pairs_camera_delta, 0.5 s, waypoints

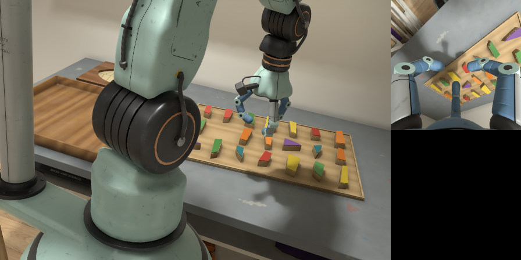R 154 -7 866, -10 85 52, -9 -53 85, 47, tips 0 -32 133, 27 16 132, -27 16 132. Base. Camera 600, 10 -85 -51

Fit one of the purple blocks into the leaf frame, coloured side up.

position x=-1 y=+0 z=+0 grip=+1 thumb thumb_x=+0 thumb_y=+0 thumb_z=+0 index index_x=+0 index_y=+1 index_z=+0 middle middle_x=+0 middle_y=+1 middle_z=+0 | base forward=+27 left=+80 turn_left=+3.2
